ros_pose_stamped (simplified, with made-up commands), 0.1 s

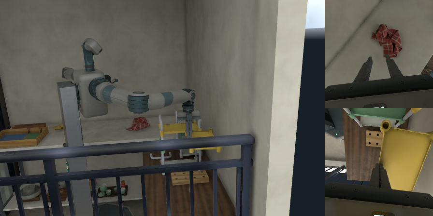R 481 -573 339, 1 0 -100, 92 -40 1, 2. L 370 545 325, 40 18 -90, 41 -91 0, 46. Base. Camera -284 -1939 972, 39 88 -27, 91 -41 -5
right_pose: {position: {x: 0.4814, y: -0.5729, z: 0.3392}, orientation: {x: 0.836, y: 0.549, z: 0.003, w: 0.003}}
right_gripper: {position: 0.0025}
left_pose: {position: {x: 0.3703, y: 0.5453, z: 0.3249}, orientation: {x: -0.953, y: -0.205, z: -0.218, w: 0.045}}
left_gripper: {position: 0.0458}
base: {forward: 0.0000, left: 0.0000, turn_left: 0.000}

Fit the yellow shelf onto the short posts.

right_pose: {position: {x: 0.5004, y: -0.5354, z: 0.4021}, orientation: {x: 0.834, y: 0.551, z: 0.004, w: 0.007}}
right_gripper: {position: 0.0000}
left_pose: {position: {x: 0.3700, y: 0.5453, z: 0.3247}, orientation: {x: -0.953, y: -0.205, z: -0.218, w: 0.044}}
base: {forward: -0.0001, left: 0.0001, turn_left: 0.000}
